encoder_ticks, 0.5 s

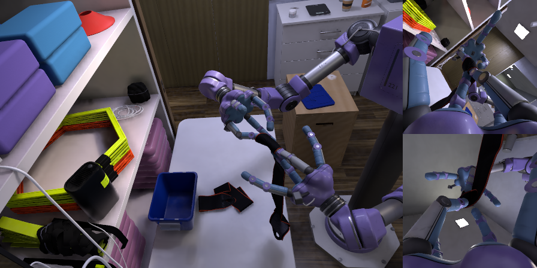R joints 51 16 76 141 -122 -71, 675 -132 558, 0 99 -13, -86 7 50, 18, tips 0 -19 179, 146 0 157, 0 19 179, -146 0 157. L joints 44 -6 74 124 -101 157, 689 -59 533, 0 -98 18, 15 17 97, 0, tips 0 9 183, 115 0 177, 0 -8 183, -116 0 177. Camera 1078 303 1140, -30 -66 -69, -83 54 -15
2631,2230,2909,3655,661,1244,18,0,-19,179,146,0,157,0,19,179,-146,0,157,2545,1979,2887,3460,904,3832,0,0,9,183,115,0,177,0,-8,183,-116,0,177

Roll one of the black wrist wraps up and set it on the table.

2630,2230,2910,3655,661,1244,18,0,-19,179,146,0,157,0,19,179,-146,0,158,2545,1979,2887,3460,904,3833,0,0,-6,175,115,0,177,0,10,174,-116,0,177
